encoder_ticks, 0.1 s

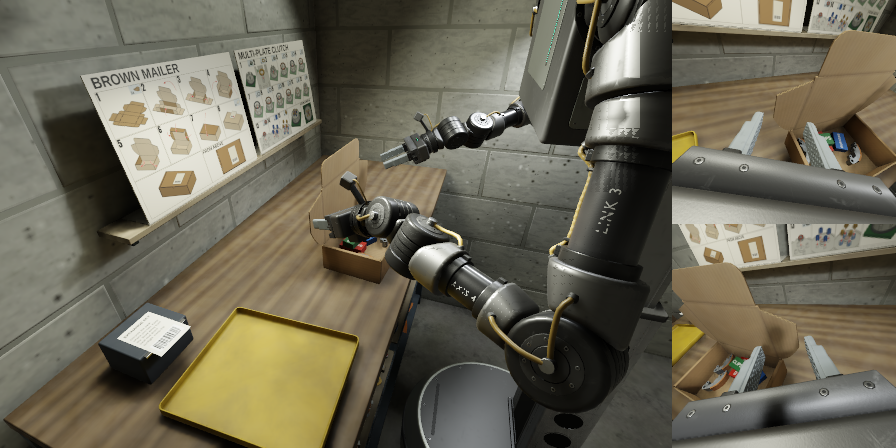R joints -15 45 -29 124 11 -26 30, 446 -262 212, 87 32 -38, 36 -93 2, 56. L joints 0 27 -32 117 -10 -35 25, 491 116 207, 76 -50 -42, -57 -82 -4, 57. Torso joints 928. Base. Camera 245 743 604, 30 -80 -52, -94 -33 -3
1876,2562,1717,3458,2170,1753,2386,56,2045,2356,1685,3380,1938,1650,2327,57,928,0,0,2048

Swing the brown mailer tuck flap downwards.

1912,2511,1718,3563,2177,1619,2382,24,2045,2357,1685,3380,1937,1652,2329,57,928,0,0,2048
